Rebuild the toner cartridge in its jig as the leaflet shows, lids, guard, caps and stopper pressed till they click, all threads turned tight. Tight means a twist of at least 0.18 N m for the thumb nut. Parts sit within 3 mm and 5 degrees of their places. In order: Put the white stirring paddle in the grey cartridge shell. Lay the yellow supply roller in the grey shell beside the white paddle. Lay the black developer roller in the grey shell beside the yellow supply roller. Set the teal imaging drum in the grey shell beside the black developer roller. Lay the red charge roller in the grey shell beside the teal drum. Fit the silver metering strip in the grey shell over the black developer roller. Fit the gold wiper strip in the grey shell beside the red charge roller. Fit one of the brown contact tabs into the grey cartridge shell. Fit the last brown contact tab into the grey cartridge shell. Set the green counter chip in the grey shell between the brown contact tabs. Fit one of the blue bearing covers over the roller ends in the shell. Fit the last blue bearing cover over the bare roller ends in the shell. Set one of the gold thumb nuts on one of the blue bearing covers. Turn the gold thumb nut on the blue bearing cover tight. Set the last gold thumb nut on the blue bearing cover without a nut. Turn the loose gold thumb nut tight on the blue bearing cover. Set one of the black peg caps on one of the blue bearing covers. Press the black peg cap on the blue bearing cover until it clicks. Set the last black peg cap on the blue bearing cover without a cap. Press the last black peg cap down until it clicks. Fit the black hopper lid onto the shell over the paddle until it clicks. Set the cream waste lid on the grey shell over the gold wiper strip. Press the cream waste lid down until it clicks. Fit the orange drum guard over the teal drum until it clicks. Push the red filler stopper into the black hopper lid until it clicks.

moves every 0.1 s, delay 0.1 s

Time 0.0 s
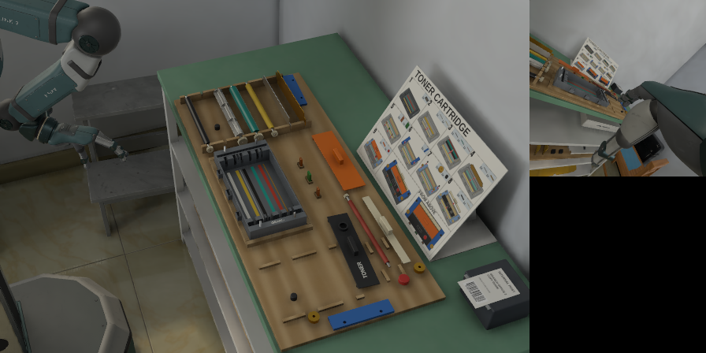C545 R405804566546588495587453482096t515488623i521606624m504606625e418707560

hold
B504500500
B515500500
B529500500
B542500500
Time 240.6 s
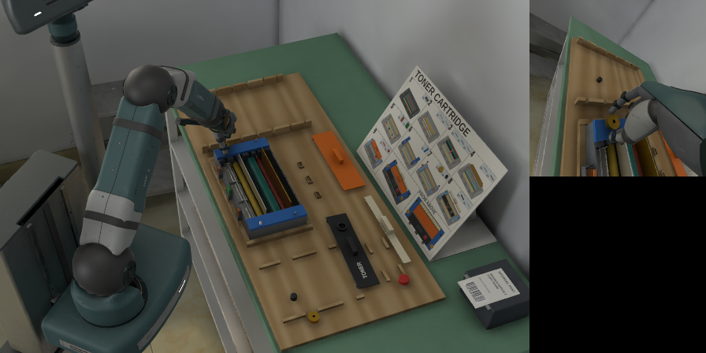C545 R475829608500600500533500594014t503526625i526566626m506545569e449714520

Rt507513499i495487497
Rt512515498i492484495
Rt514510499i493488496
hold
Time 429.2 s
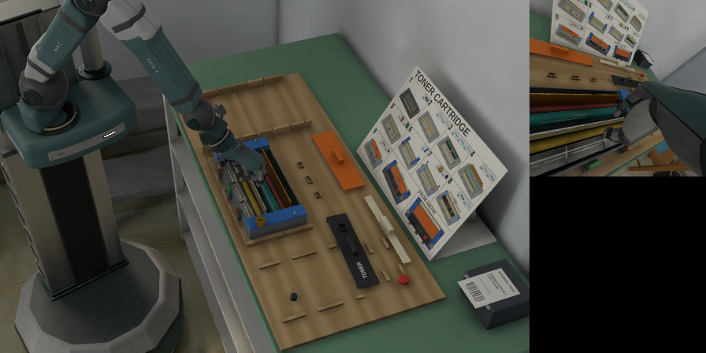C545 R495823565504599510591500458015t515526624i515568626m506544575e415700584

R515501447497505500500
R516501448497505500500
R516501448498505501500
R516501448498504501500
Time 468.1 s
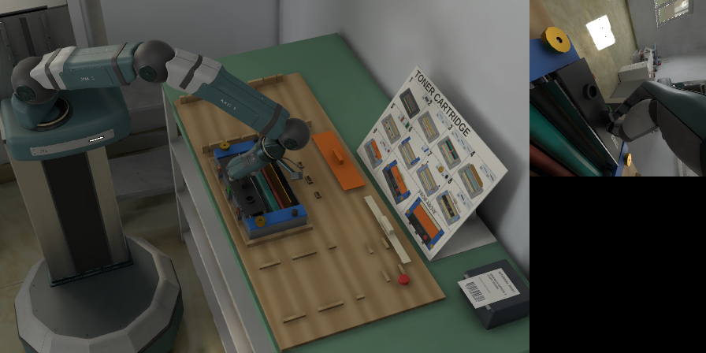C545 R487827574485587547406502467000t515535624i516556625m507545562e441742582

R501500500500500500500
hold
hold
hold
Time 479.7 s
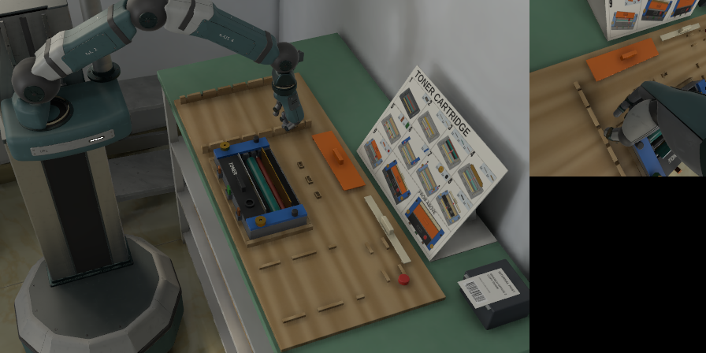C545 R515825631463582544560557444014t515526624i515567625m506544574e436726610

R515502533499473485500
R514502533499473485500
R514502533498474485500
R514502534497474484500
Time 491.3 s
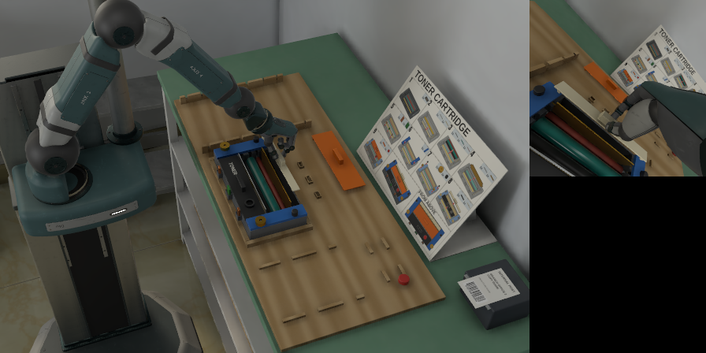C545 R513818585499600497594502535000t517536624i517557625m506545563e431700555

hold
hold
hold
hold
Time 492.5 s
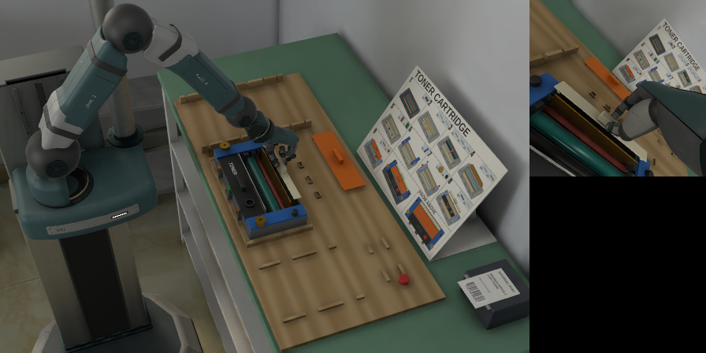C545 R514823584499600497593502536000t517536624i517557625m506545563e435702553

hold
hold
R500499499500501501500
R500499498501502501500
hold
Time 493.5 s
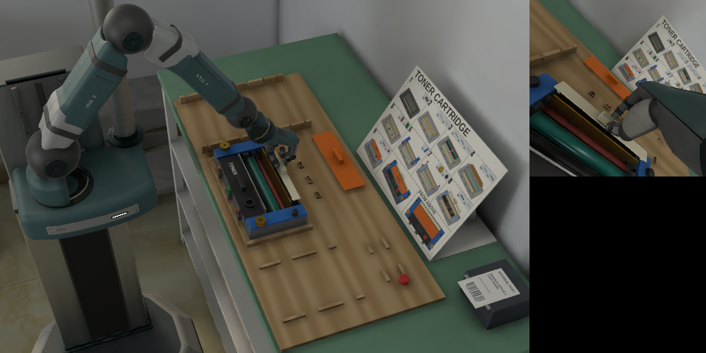C545 R514823584498600498594502534000t517536624i517557625m506545563e436702553

R500505500
R499505500
R499505500
R500504500
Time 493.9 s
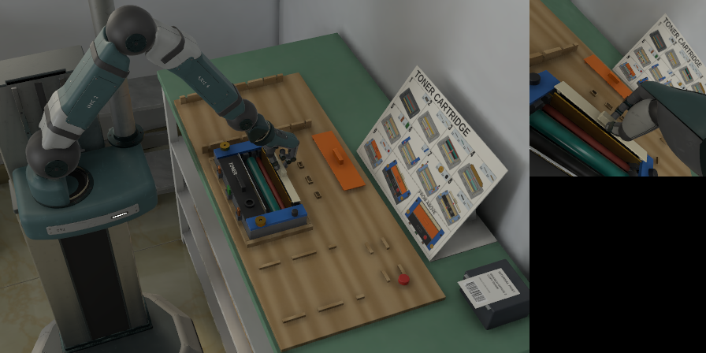C545 R514826584498600498594502534000t517536624i517557625m506545563e437703554

R500504500
R499504500
R499505500
R499504500
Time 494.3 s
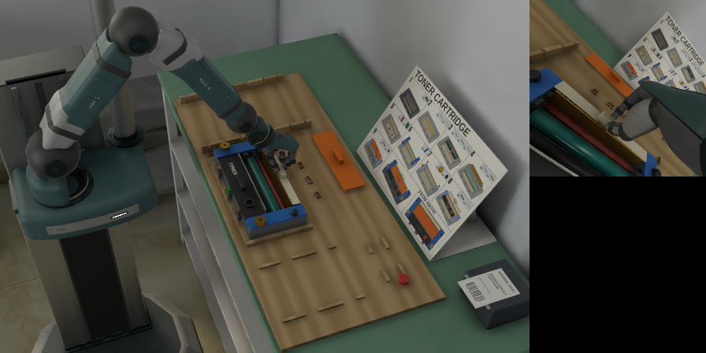C545 R513827584498600498594502534000t517536624i517557625m506545563e438704554

hold
hold
R500500499
R500500498
R500500498
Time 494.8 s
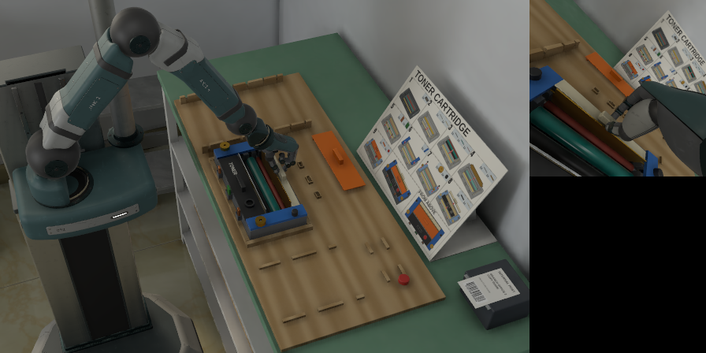C545 R513828584498600498594502534000t517536624i517557625m506545563e438704554

hold
R500500502
R499500504500499501500
hold
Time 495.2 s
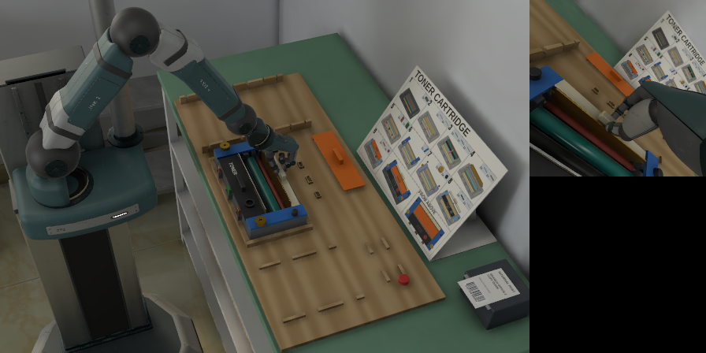C545 R513828584498600498594503534000t516536624i517557625m506545563e438704554

hold
R499500500500500500500
hold
R500500499
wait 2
Rt502512496i501489496
Rt501504499i500496499
Rt500499500i500501500
Rt500497500i500503500
hold
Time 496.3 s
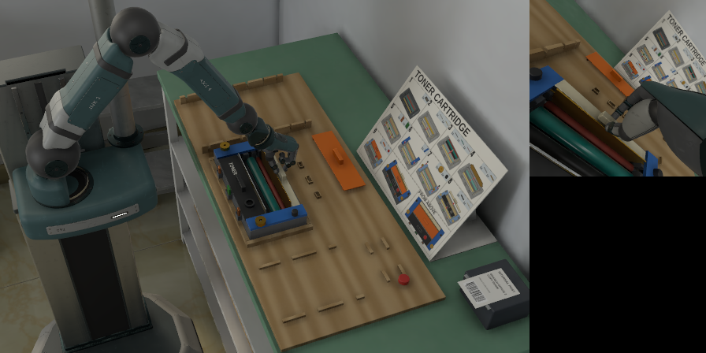C545 R513828584498600498594503534002t516535624i517558625m506545563e438704554

hold
Rm500500501
R500495500t499499500i499501500m500501504
R499490500i499502500m500500505
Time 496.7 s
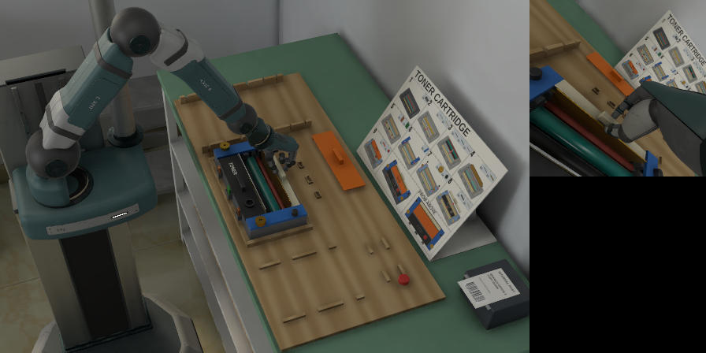C545 R513828584498600498594503534005t516532624i517560625m506545563e438705554

R494490497m500497506
R491493495500501500500i499501500m500499506
R491498495m500500505
R492502496
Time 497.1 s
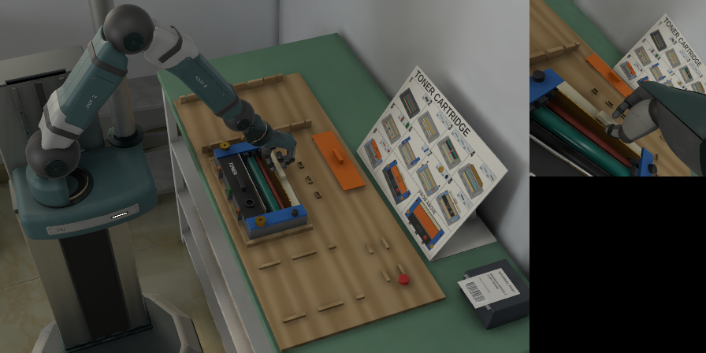C545 R512825583498600498594503534006t516532624i516562625m506543569e435702553

R495504498t500499500m500500502
R498504499
R499505500
R500505500
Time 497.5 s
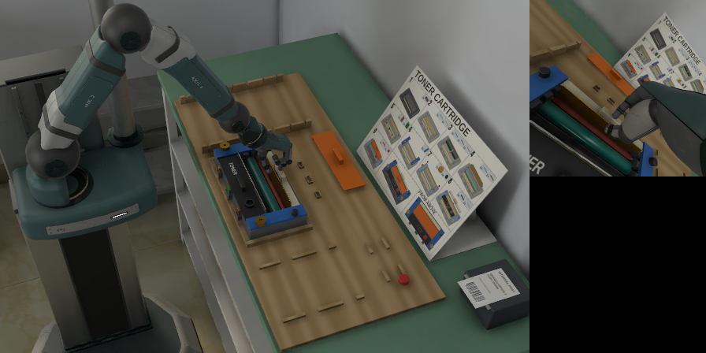C545 R509826582498600498594503533007t516531624i515562625m507544573e435701553

R500506500i500501501
R499507500
R499509500i500503501
R498510499i499504501
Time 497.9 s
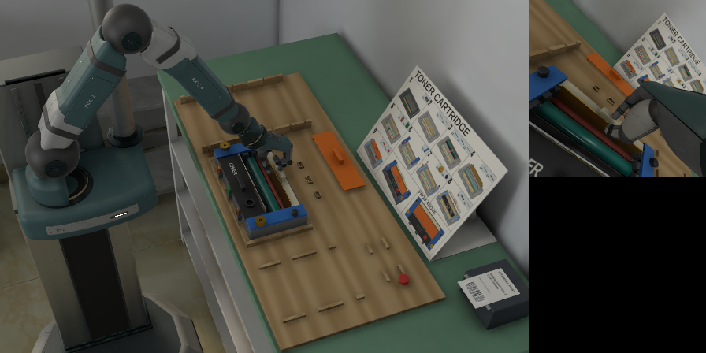C545 R510826582499600498594502533006t515531624i516560625m507544574e435702553

R498512499i499505502
R498512499i499505502
Ri499507502
R498511499
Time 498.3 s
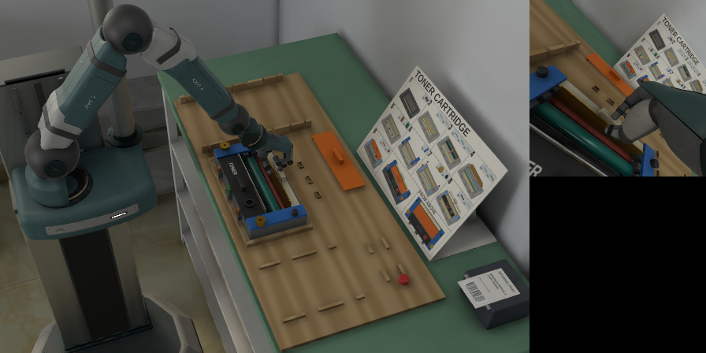C545 R510826582500600499594501533005t515531624i516559624m507544574e436702553

R498506499i499508502
R498499499i499509502
R499495499i499509502
R500493500
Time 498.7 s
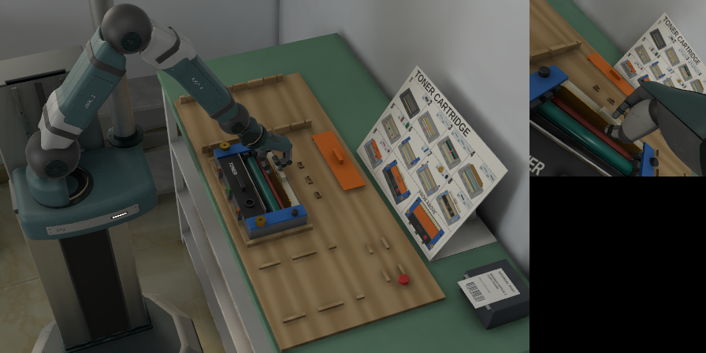C545 R509826582498600498594503533008t515531624i515565626m507544574e435702553

R500494500i500498500
Ri500495499
hold
Ri500497499
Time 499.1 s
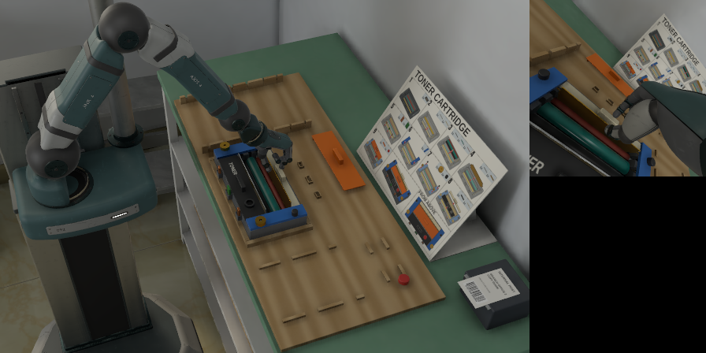C545 R509824582498600498594503533009t515531624i515566626m507544574e434701552

R501500501
R510500507
R522500514501500499500t500496500i500504500
R533501521
R540501525501500500500
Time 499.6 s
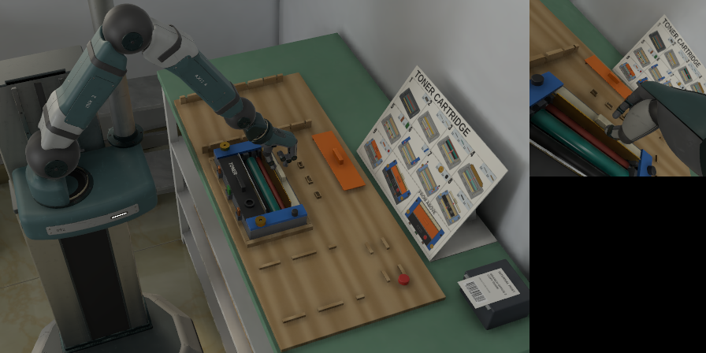C545 R514824585498600498594503534008t515530624i515564625m507544574e436703554

R543501527502500499500
R543500528
R543500528502500499500
R543501527
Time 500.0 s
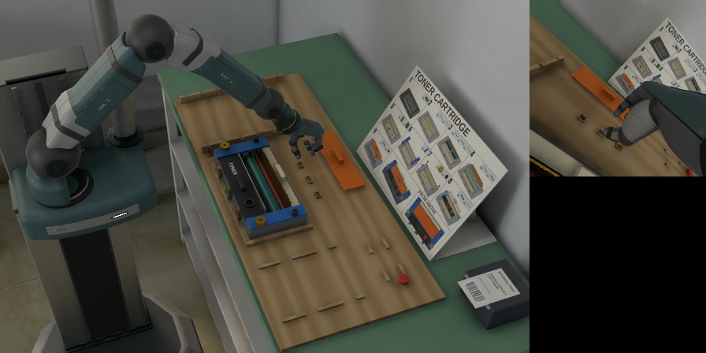C545 R530825595498600500594502534013t515527624i515567625m507544574e446712559

R541502526502500499500
R536504523502501499500
R525508516
R514511509501500498500
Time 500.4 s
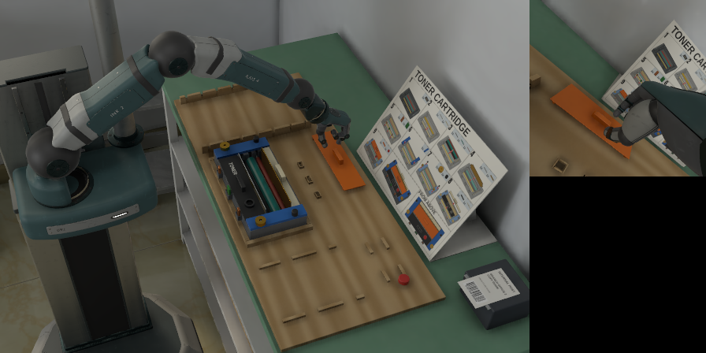C545 R549825607498600503594501533013t515527624i515567625m507544574e455726564

R505507503
R501502501
hold
hold
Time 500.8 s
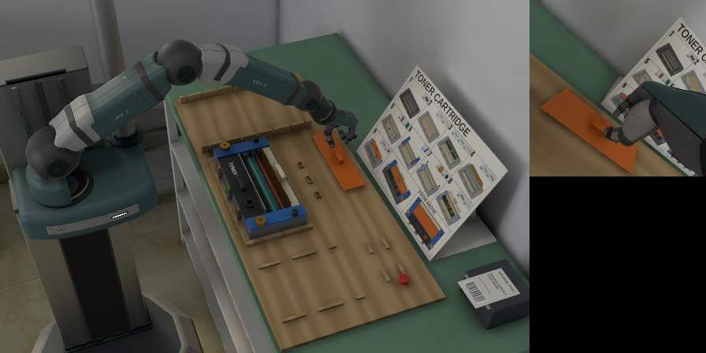C545 R553828609499600503594500534013t515527624i515567625m507544574e457731566

hold
R499513499
R499524498
R500525499
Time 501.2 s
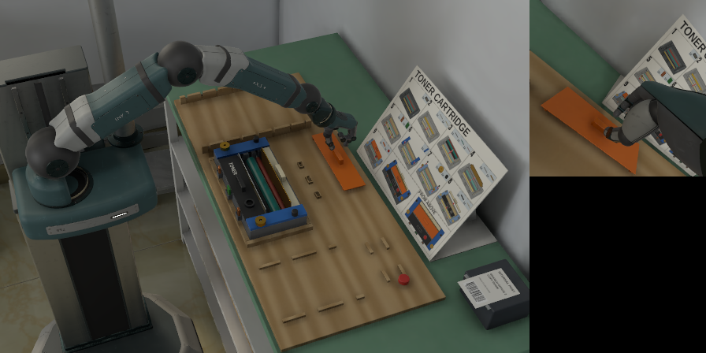C545 R553830609499600503594500534013t515527624i515567625m507544574e458732566

R500517500t500504500i500495500
R499511500
R499507500i500495500
R500504500t500503501i501495500
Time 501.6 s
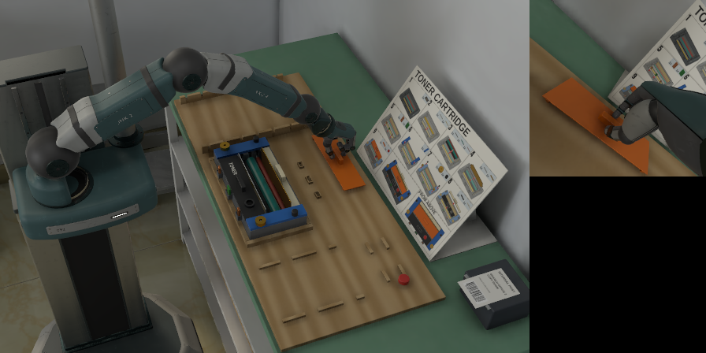C545 R553839609499600503594500534008t515530624i515563625m507544574e460737566

Ri501495500
Rt500504500i501495500
Rt499506500i500495500
Rt500506500i500499500
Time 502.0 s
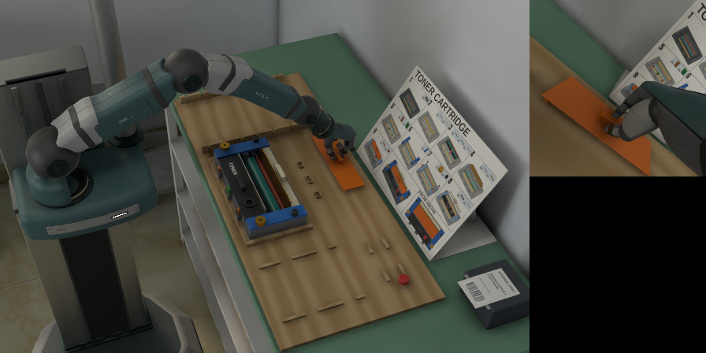C545 R553840609499600503594500534003t516533625i516558626m507544574e460737567

Rt500508497i501492497m500500499
Rt502516494i503483493m500500497
Rt502522490i504476488
Ri504477490m500500497
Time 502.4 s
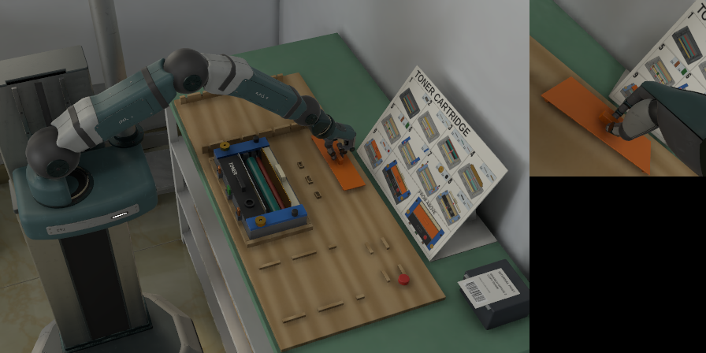C545 R553840609499600503594500534000t515535624i516557626m507544573e460737567

Rt502523491i503477490m500500497
Rt504523491m500500497
Rm500500497
hold
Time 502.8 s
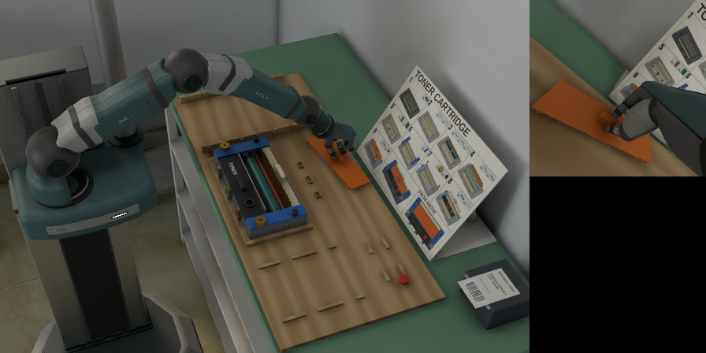C545 R553840609499600503594499534000t514535624i518556626m507544568e460737567

Rm500500497
hold
Rm500500497
hold
hold
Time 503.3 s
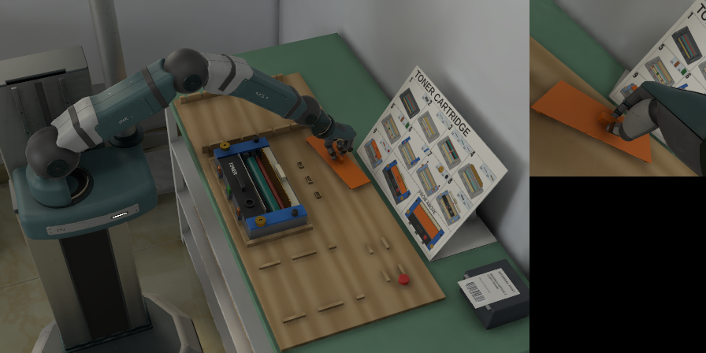C545 R553840609499600503594499534000t514535624i518556626m507544564e460737567

R499494500t505523491m500501499
R498488500
R492485496
R483484490
